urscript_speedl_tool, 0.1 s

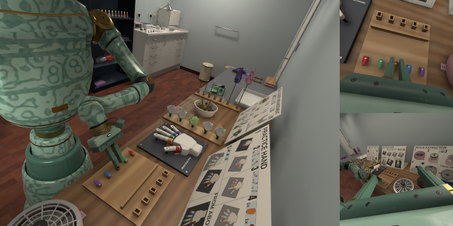R -404 211 182, 97 20 13, 14 -5 -99, 110. L -98 519 449, 52 81 -29, -48 0 -88, 13. Base. Camera 572, 9 53 84, 98 -18 0

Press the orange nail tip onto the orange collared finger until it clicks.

speedl(in_tool([0.000, 0.000, 0.000, 0.00, 0.00, 0.00]), a=5) # right
rq_move(0) # right
speedl(in_tool([0.059, -0.142, -0.069, 0.04, 0.00, -0.06]), a=5) # left
rq_move(255) # left
set_base([0.000, 0.000, 0.00])
